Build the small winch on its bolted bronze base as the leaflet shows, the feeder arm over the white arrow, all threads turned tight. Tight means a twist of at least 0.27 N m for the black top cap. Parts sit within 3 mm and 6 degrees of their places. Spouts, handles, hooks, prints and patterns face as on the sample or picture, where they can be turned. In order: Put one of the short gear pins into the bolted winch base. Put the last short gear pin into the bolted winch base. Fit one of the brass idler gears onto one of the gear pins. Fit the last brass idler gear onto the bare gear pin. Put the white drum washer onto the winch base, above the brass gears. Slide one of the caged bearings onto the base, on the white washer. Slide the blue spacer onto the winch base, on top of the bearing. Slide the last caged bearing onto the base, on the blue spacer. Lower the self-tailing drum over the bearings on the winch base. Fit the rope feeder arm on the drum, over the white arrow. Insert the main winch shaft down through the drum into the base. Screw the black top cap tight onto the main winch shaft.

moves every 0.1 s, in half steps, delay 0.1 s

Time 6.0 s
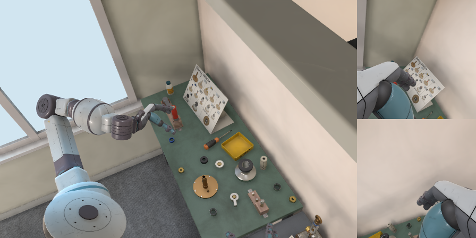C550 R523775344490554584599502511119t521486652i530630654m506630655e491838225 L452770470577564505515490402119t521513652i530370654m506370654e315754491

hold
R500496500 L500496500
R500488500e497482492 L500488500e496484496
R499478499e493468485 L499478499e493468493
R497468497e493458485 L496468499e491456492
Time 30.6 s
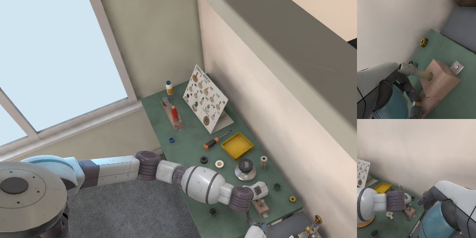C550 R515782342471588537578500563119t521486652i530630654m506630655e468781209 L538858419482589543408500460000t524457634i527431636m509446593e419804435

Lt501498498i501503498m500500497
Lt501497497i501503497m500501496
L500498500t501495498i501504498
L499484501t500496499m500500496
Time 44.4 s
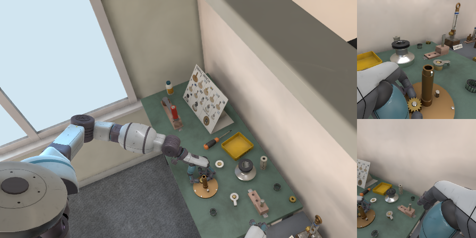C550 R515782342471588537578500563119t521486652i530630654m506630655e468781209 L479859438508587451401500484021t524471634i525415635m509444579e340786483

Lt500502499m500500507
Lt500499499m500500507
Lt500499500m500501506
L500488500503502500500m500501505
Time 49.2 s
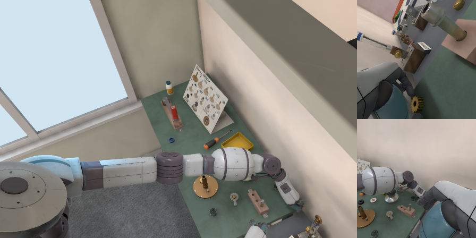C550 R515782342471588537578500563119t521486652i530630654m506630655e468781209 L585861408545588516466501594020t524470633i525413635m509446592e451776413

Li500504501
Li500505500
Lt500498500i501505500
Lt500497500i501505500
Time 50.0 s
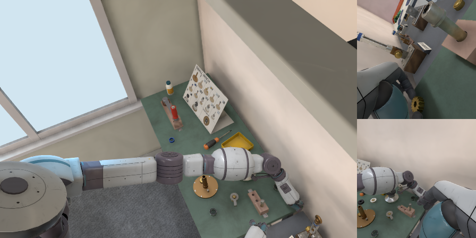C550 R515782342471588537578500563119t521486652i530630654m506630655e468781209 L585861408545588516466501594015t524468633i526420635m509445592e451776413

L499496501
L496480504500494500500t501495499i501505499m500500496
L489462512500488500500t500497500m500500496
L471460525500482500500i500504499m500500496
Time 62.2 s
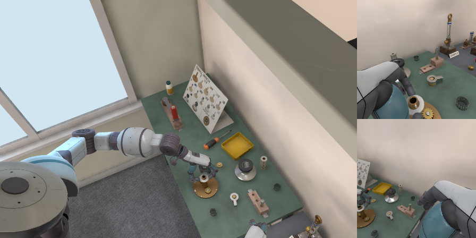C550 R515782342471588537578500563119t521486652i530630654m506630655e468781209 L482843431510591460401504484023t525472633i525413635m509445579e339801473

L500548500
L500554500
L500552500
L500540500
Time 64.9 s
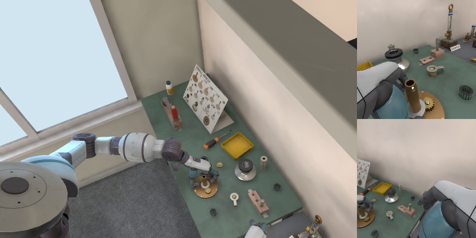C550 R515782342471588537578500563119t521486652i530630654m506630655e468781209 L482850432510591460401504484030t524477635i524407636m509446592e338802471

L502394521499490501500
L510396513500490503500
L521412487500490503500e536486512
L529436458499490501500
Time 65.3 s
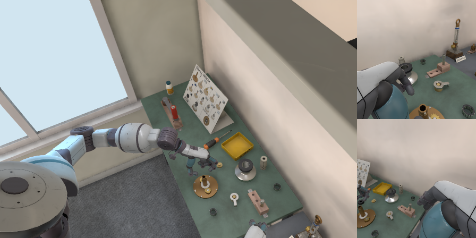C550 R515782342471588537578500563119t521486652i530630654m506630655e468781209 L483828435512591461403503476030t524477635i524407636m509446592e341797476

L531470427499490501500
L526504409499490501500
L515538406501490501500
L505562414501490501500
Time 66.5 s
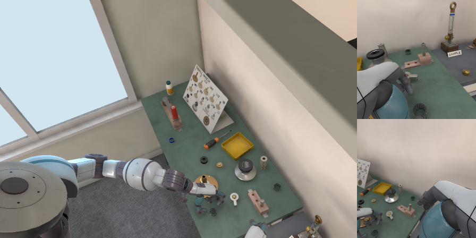C550 R515782342471588537578500563119t521486652i530630654m506630655e468781209 L489854398517591462409500460030t524477635i524407636m509446592e349823450

hold
L500500500
L501504499t500498499i500502500
L504516493t500499500
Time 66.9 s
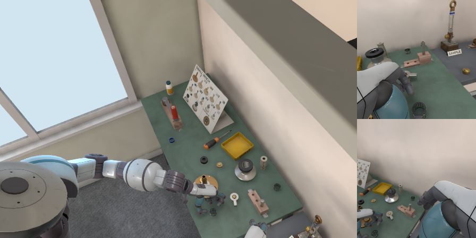C550 R515782342471588537578500563119t521486652i530630654m506630655e468781209 L489854398517591463409501460030t524477634i524407636m509446592e349823450

L505530489499498501500t500497499i501504499m500500498
L505532491t500498499i500502499m500500501
L503526494m499500500
L501514499m500500501
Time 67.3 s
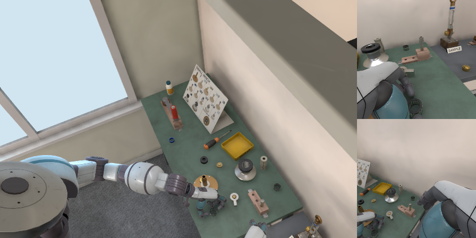C550 R515782342471588537578500563119t521486652i530630654m506630655e468781209 L490860397517591462409500459026t524474633i525410635m509446593e349825447

hold
L499500501
hold
hold
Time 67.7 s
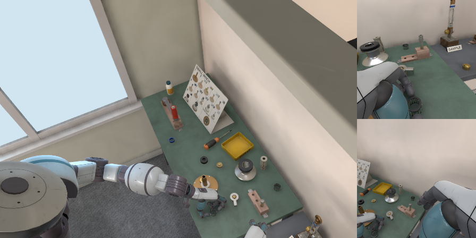C550 R515782342471588537578500563119t521486652i530630654m506630655e468781209 L490861397517591462409500459025t524474633i525410635m509446593e349825447

hold
Lt500497500i500503500
Lt500495500i501505500
hold
Lt500497500i501504500
Lt500498500i500504500
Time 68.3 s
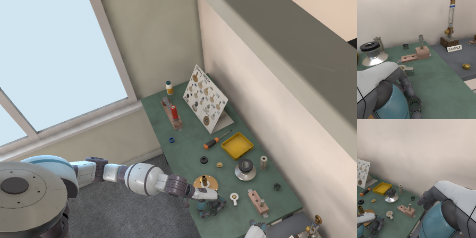C550 R515782342471588537578500563119t521486652i530630654m506630655e468781209 L490861397517591462409500459018t524469633i526415635m509446593e349825447

Lt500498500i500504500
Lt500501500i499500500
Lt500500499i500501499
Lt500498499i500503499m500500496
Lt500496499i501505499
L501488501500504500500m500500496
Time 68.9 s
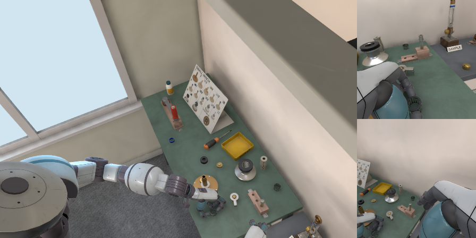C550 R515782342471588537578500563119t521486652i530630654m506630655e468781209 L490861397517591462409500459016t524468633i526418635m509446589e349825447

L502464504500508500500t500495499i501506499m500500496
L502440516500516500500m500500496
L502422532500524500500t501494498m500500496e520440572
L501416551500530500500i501506498m500500496
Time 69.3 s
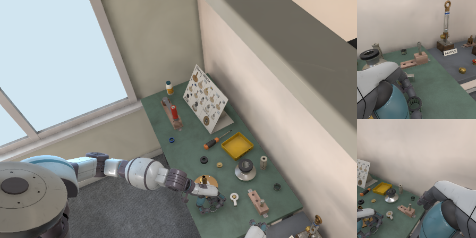C550 R515782342471588537578500563119t521486652i530630654m506630655e468781209 L490850400513591461405500469015t524467633i526418635m509446585e352818456

L501422565500532500500m500500496
L496434576499534501500
L489442587497534500500m500499497
L479452588497532500500
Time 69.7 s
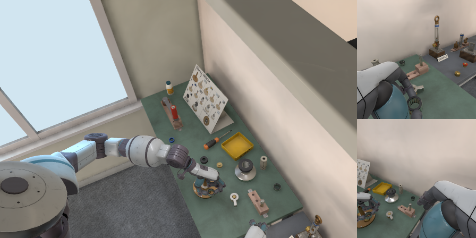C550 R515782342471588537578500563119t521486652i530630654m506630655e468781209 L489835415503591460400500493015t525467633i526418636m509445581e353801473

L471464586497530500500
L472480570499524501500
L478504546500514500500
L489514523
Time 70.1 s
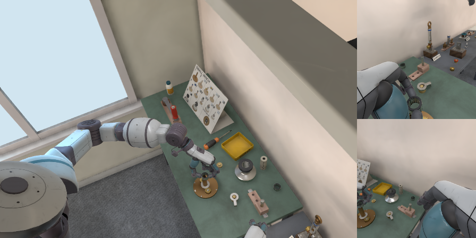C550 R515782342471588537578500563119t521486652i530630654m506630655e468781209 L483831430497591459400501510015t525467633i526418636m509445579e348791480

hold
L499500501
hold
hold
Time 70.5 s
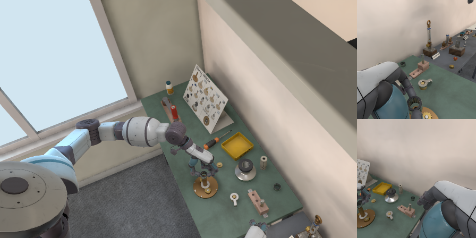C550 R515782342471588537578500563119t521486652i530630654m506630655e468781209 L482833431497591459401501510015t525467633i526418636m509445579e347791480

L499502501
L499506501
L499514501
L500522500
L500526500
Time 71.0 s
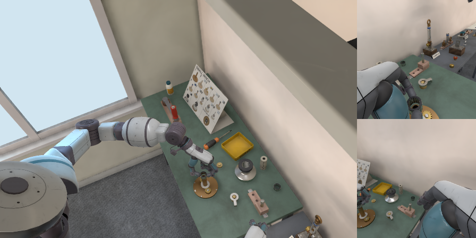C550 R515782342471588537578500563119t521486652i530630654m506630655e468781209 L482835431497591459401501510015t525467633i526418636m509445579e347792479

L500528500
L500538500
L499548499
L499552499
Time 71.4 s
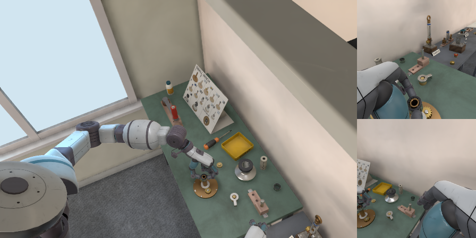C550 R515782342471588537578500563119t521486652i530630654m506630655e468781209 L482842431496591459401501510015t525467633i526418636m509445579e346795477

L500552500t500496499m500500499
L500542500
L500530500
L500514500
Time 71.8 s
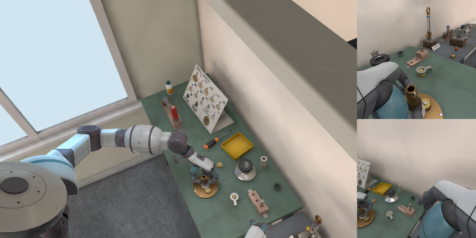C550 R515782342471588537578500563119t521486652i530630654m506630655e468781209 L482852431496591459400501510015t525467633i526418636m509445578e346798475

hold
hold
Lt500498499i501503498
Lt500500499i500501500
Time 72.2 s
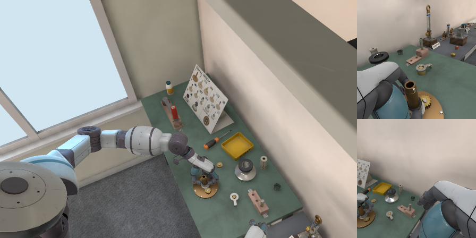C550 R515782342471588537578500563119t521486652i530630654m506630655e468781209 L482853431497591459400501510015t525467633i526418636m509445578e346798475

Lt500501500i500499500
hold
Lt500501500i500499500
Lt500502500i500499500
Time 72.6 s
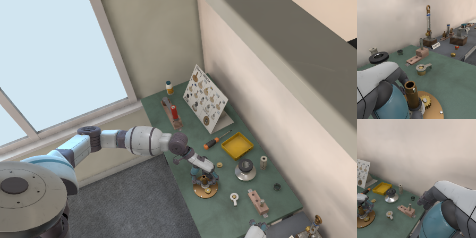C550 R515782342471588537578500563119t521486652i530630654m506630655e468781209 L482853431497591459400501510017t525468634i526417636m509445578e346798475

Lt500506501i499495499m500500501
Lt500508500i499492499m500501507
Lt500504500i499494500m500502509
Lm500502509
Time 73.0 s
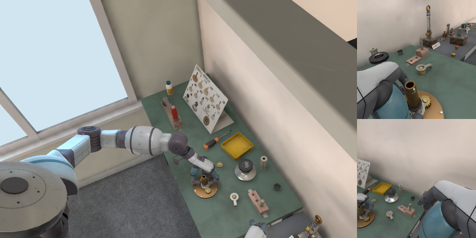C550 R515782342471588537578500563119t521486652i530630654m506630655e468781209 L482853431497591459400501510027t525475634i525410635m509446582e346798475

Lm500500507
Lm500499505
L499490501
L499472501m500499502
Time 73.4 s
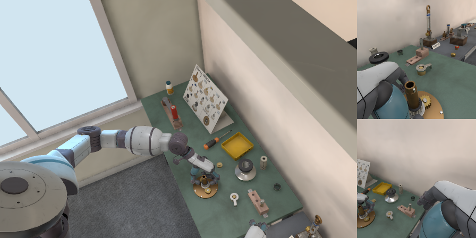C550 R515782342471588537578500563119t521486652i530630654m506630655e468781209 L482853431497591459400501510027t525475634i525409636m509446591e346798475

L496468516
L490482540499498499500
L480498567
L472508587499496501500
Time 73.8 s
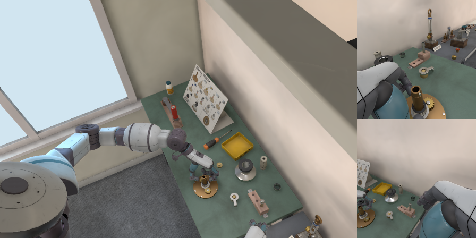C550 R515782342471588537578500563119t521486652i530630654m506630655e468781208 L481848437498591459400501509027t525475634i525409636m509445593e343794478

L468510597500494500500
L464514598500494500500e464468518
L461516596500494500500
L460514594501494501500
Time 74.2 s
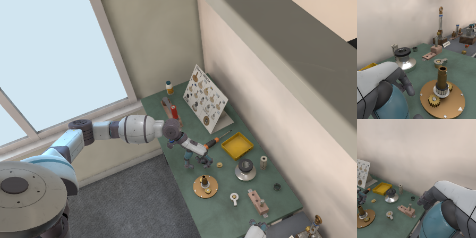C550 R515782342471588537578500563119t521486652i530630654m506630655e468781208 L474851457499591459400501505027t525475634i525409636m509445593e335788481

L454514594501494501500
L450512593500494500500
L442512586500492500500
L435510582501494501500
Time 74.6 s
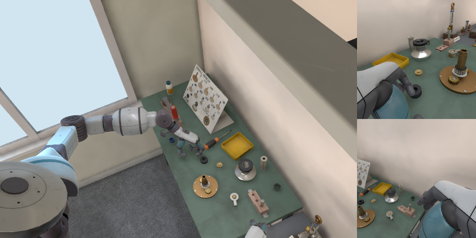C550 R515782342471588537578500563119t521486652i530630654m506630655e468781208 L463854477501591459400501500027t525475634i525409636m509445593e327783482

L430502577501494501500
L424498571499494501500e451452511
L427498571499494501500
L435500576500494500500
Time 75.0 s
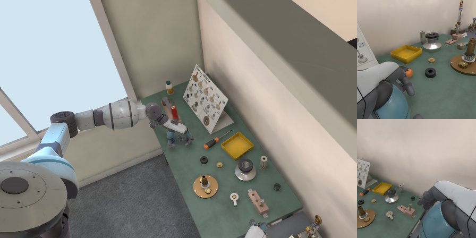C550 R515782342471588537578499563119t521486652i530630654m506630655e468781208 L448854494502591459400500496027t525475634i525409636m509445593e316774484

L451508569
L470516554501498501500
L485518533
hold
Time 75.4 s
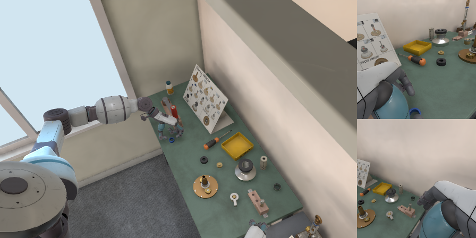C550 R515782342471588537578500563119t521486652i530630654m506630655e468781208 L439856507503591459400500493027t525475634i525409636m509445593e314774484

hold
hold
L500500500
L501508499
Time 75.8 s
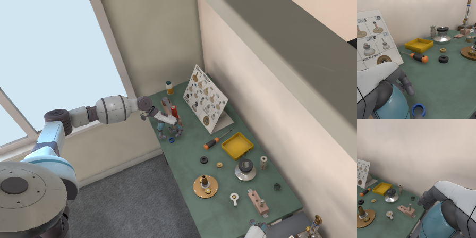C550 R515782342471588537578500563119t521486652i530630654m506630655e468781209 L438857508503591460400500493027t525475634i525409636m509445593e315774484

L501522493499498501500
L500528489
L500526492
L500518497
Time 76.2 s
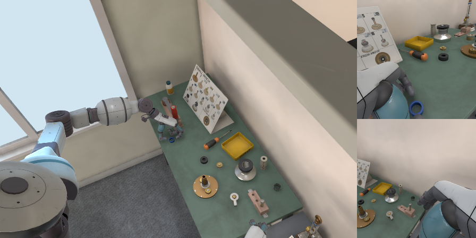C550 R515782342471588537578500563119t521486652i530630654m506630655e468781209 L438861506503591459400499492027t525475634i525409636m509445593e315777483

hold
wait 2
L500502500i500501500
Lt499496500i500504500
Lt499494500i500505500
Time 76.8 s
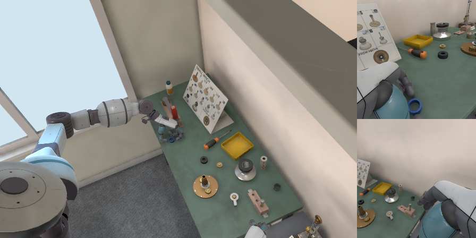C550 R515782342471588537578500563119t521486652i530630654m506630655e468781209 L439862506503591459400500492026t524474634i525410635m509445593e316777483

Li501505500
Li501505500
Li501505500
Lt500498500i500505500
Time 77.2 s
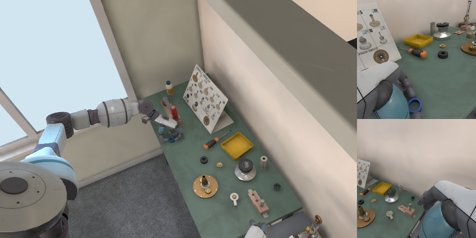C550 R515782342471588537578500563119t521486652i530630654m506630655e468781209 L438863506503591459400499492017t524469634i526417635m509445593e316777483

Lt500497500i500505500
Lt500498500i500502500
Lt500500499i500501499
Lt500498498i500503498m500501497
Lt501497498i501504498m500501496
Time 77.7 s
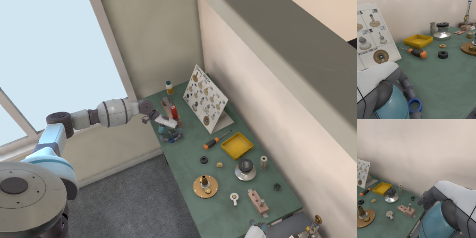C550 R515782342471588537578500563119t521486652i530630654m506630655e468781209 L439863506503591459400499492015t524468633i526420635m509445592e316777483

Lt500499499i500502499
L501486499t500499500m500500496
L503464494i500503499m500500496
L512442479m500500496
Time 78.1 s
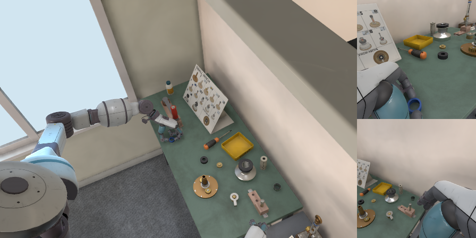C550 R515782342471588537578500563119t521486652i530630654m506630655e468781209 L439859506503591459400499492014t525467633i526420635m509446587e315775483

L527432454500498500500m500499497e491452519
L538434434500496500500
L544442423t499498499
L548452415499498499500i501504499m500500498
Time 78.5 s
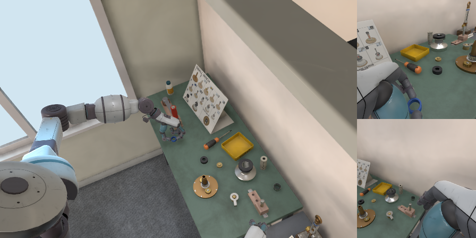C550 R515782342471588537578500563119t521486652i530630654m506630655e468781209 L446846493503591460400499490014t525467633i526420635m509445584e313766487

L550456415499498499500t500497499m500500497
L550462415499498499500i501505499m500500497
L552462414499496499500t500497498m500499497
L550466413t500496498i501506498
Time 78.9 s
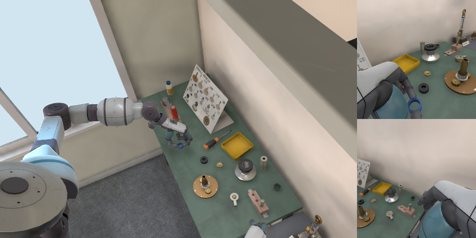C550 R515782342471588537578500563119t521486652i530630654m506630655e468781209 L457837475505591459401500488014t524466633i526420635m509445580e317768487

L552468411500498500500
L552472411500498500500t500497499m500500499
L552472411499498499500
L552476411499498499500
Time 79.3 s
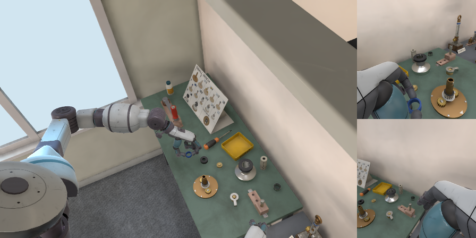C550 R515782342471588537578500563119t521486652i530630654m506630655e468781209 L468830455505591459401500487014t524466633i526420635m509444579e326776486

L553480410501496499500
L553492410
L549506414499498499500
L538520434
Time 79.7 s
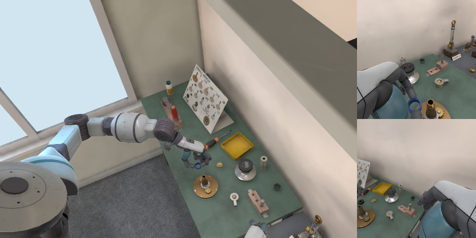C550 R515782342471588537578500563119t521486652i530630654m506630655e468781209 L479828436507591459401500485014t524466633i526420635m509444579e338788481

L523532461t500498499
L510530484t500500499i500504498
L501518496i500503499m500501502
Lm500501503
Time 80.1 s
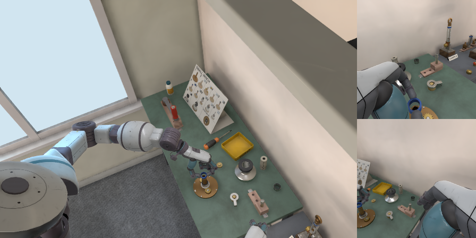C550 R515782342471588537578500563119t521486652i530630654m506630655e468781209 L483834431507591459401500485014t524467633i526420635m509444579e342793478

Lm500501504
hold
hold
L500502500
L500508500501498501500e500496503
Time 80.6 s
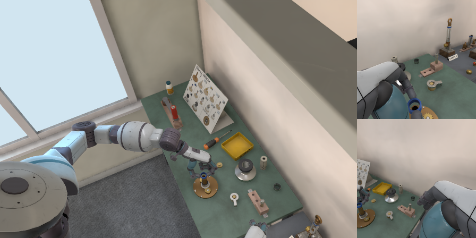C550 R515782342471588537578500563119t521486652i530630654m506630655e468781209 L483834431507591459401501485014t524467633i526420635m509445583e342793478

L500518500
L500524500
L500528500
L500534500
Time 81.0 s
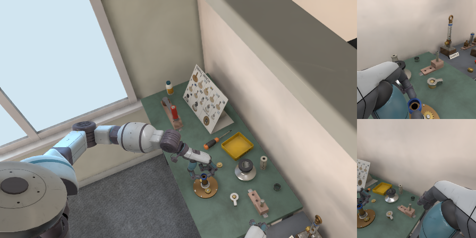C550 R515782342471588537578500563119t521486652i530630654m506630655e468781209 L482838431507591459401500484014t524467633i526420635m509445583e342794478

L500546500
L500548500
L500538500
L500524500
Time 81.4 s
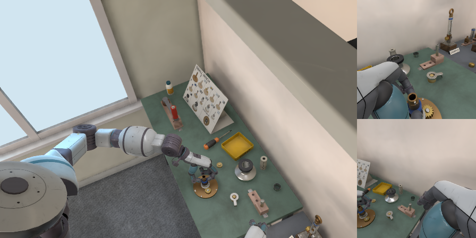C550 R515782342471588537578500563119t521486652i530630654m506630655e468781209 L483847431507591459401500484014t524467633i526420635m509445583e341797476

L500510500
hold
hold
Li501502499
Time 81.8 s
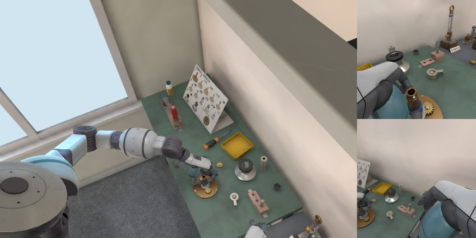C550 R515782342471588537578500563119t521486652i530630654m506630655e468781209 L483849431507591459401500484014t524467633i526420635m509445583e341797475

Lt500500499i500501500
Lt500501500i500499500
hold
Lt500502500i500499499
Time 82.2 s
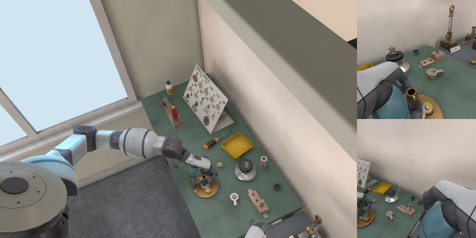C550 R515782342471588537578500563119t521486652i530630654m506630655e468781209 L483849431507591459401500484016t524468633i526418636m509445583e341797475

Li500499500
Lt500506500i499494500
Lt500507500i499491500m500500505
Lt500505501m500500507
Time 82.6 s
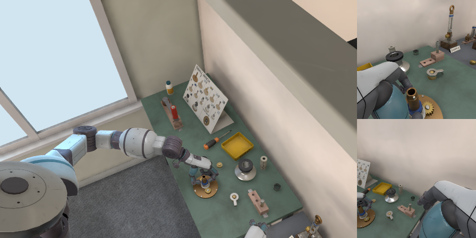C550 R515782342471588537578500563119t521486652i530630654m506630655e468781209 L483849431507591459401500484024t524474633i525413635m509446584e341797475

Lt500501501m500500507
Lt500499500m500500505
L500498500
L499486501
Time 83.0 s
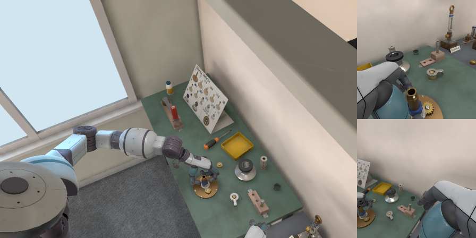C550 R515782342471588537578500563119t521486652i530630654m506630655e468781209 L483849431507591459401500484027t524475633i525409635m509446592e341797475

L499464501500496500500m500500501
L504440498499488499500
L514422488497480500500
L535426475497474500500
